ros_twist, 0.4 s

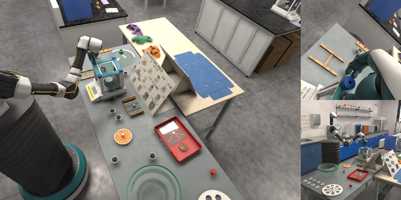R 568 -245 245, 0 0 -100, 68 73 0, 35, tips 14 21 124, 24 71 126, 6 71 125, -10 40 58, -22 41 54. Base. Camera -341 -912 1123, 63 16 -76, 31 -95 6

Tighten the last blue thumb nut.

twist: {linear: {x: 0.036, y: -0.030, z: 0.002}, angular: {x: 0.00, y: 0.00, z: 0.00}}
gripper: {position: 0.034}
thumb: {thumb_x: 0.001, thumb_y: 0.005, thumb_z: 0.000}
index: {index_x: 0.000, index_y: 0.000, index_z: 0.000}
middle: {middle_x: 0.000, middle_y: 0.000, middle_z: 0.000}
ring: {ring_x: 0.000, ring_y: 0.002, ring_z: 0.010}
little: {little_x: 0.001, little_y: -0.003, little_z: 0.013}
cmd_vel: {linear: {x: 0.000, y: 0.000}, angular: {z: 0.000}}
